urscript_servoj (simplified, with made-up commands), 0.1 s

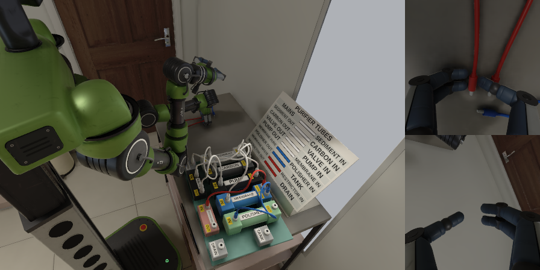R joints -27 31 138 -30 -106 -78, 582 -4 1314, 78 57 -27, -47 81 35, 27, tips 0 -22 129, 12 21 131, -12 21 131. L joints -13 39 53 -41 -86 -96, 702 156 850, 1 2 -100, 34 94 2, 15, tips 0 16 129, 12 -15 131, -12 -15 131. Torso joints 628. Base. Camera -4 -612 1757, 48 53 -70, 75 -66 1
right: servoj([-0.4662, 0.5464, 2.4162, -0.5246, -1.8566, -1.3674])
right: rq_move(201)
right: set_thumb([0.000, -0.022, 0.129])
right: set_index([0.012, 0.021, 0.131])
right: set_middle([-0.012, 0.021, 0.131])
left: servoj([-0.2245, 0.6763, 0.9237, -0.7158, -1.5074, -1.6724])
left: rq_move(226)
left: set_thumb([0.000, 0.016, 0.129])
left: set_index([0.012, -0.015, 0.131])
left: set_middle([-0.012, -0.015, 0.131])
set_torso([0.628])
set_base([0.000, 0.000, 0.0000])

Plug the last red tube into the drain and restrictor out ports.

right: servoj([-0.4703, 0.5326, 2.3989, -0.5207, -1.8560, -1.3691])
right: rq_move(202)
left: servoj([-0.2245, 0.6768, 0.9178, -0.7114, -1.5047, -1.6700])
left: rq_move(242)
left: set_thumb([0.000, 0.012, 0.130])
left: set_index([0.012, -0.010, 0.131])
left: set_middle([-0.012, -0.010, 0.131])
